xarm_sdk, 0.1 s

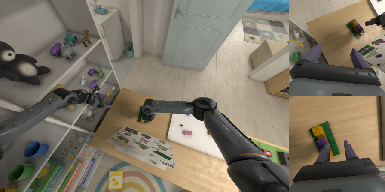R 471 -129 87, 28 -19 -94, -57 -82 0, 45. L 613 173 235, 13 -54 -83, -96 -29 4, 94. Base. Camera 224 -17 890, 48 -13 -87, -26 -97 0
right.set_servo_cartesian([471.2, -129.4, 86.7, -179.9, -19.8, -34.7])
right.set_gripper_position(404)
left.set_servo_cartesian([612.5, 172.8, 234.7, 177.5, -34.0, -71.7])
left.set_gripper_position(850)
base.move(0.0, 0.0, 0.0)

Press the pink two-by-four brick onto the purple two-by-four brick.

right.set_servo_cartesian([434.8, -178.9, 91.7, -180.1, -19.3, -47.6])
left.set_servo_cartesian([612.6, 172.7, 234.6, 177.5, -34.0, -71.7])
base.move(0.1, 0.1, 0.0)
